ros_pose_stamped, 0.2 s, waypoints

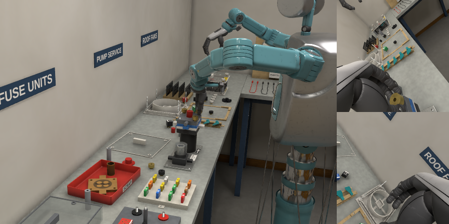R 473 -339 345, 1 0 -100, 97 26 0, 36, tips 14 21 124, 24 72 125, 6 73 125. L 452 120 177, 1 0 -100, -22 97 0, 17, tips 15 -31 124, 24 -62 125, 6 -63 124. Base. Camera 190 1695 699, 23 -92 -32, -97 -26 4
right_pose: {position: {x: 0.4730, y: -0.3389, z: 0.3451}, orientation: {x: 0.609, y: 0.793, z: 0.001, w: 0.003}}
right_gripper: {position: 0.0361}
right_thumb: {thumb_x: 0.0145, thumb_y: 0.0215, thumb_z: 0.1241}
right_index: {index_x: 0.0238, index_y: 0.0725, index_z: 0.1251}
right_middle: {middle_x: 0.0063, middle_y: 0.0727, middle_z: 0.1253}
left_pose: {position: {x: 0.4517, y: 0.1203, z: 0.1768}, orientation: {x: -0.112, y: 0.994, z: 0.001, w: 0.006}}
left_gripper: {position: 0.0167}
left_thumb: {thumb_x: 0.0151, thumb_y: -0.0310, thumb_z: 0.1242}
left_index: {index_x: 0.0241, index_y: -0.0624, index_z: 0.1254}
left_middle: {middle_x: 0.0060, middle_y: -0.0630, middle_z: 0.1243}
base: {forward: 0.0000, left: 0.0000, turn_left: 0.000}

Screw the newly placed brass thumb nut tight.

right_pose: {position: {x: 0.4730, y: -0.3391, z: 0.3450}, orientation: {x: 0.609, y: 0.793, z: 0.001, w: 0.003}}
right_gripper: {position: 0.0360}
right_thumb: {thumb_x: 0.0146, thumb_y: 0.0212, thumb_z: 0.1241}
right_middle: {middle_x: 0.0063, middle_y: 0.0728, middle_z: 0.1253}
left_pose: {position: {x: 0.4521, y: 0.1217, z: 0.1768}, orientation: {x: 0.071, y: 0.997, z: 0.002, w: 0.010}}
left_gripper: {position: 0.0015}
left_thumb: {thumb_x: 0.0161, thumb_y: -0.0420, thumb_z: 0.1212}
left_index: {index_x: 0.0231, index_y: -0.0564, index_z: 0.1234}
left_middle: {middle_x: 0.0061, middle_y: -0.0606, middle_z: 0.1234}
base: {forward: 0.0000, left: 0.0001, turn_left: 0.000}
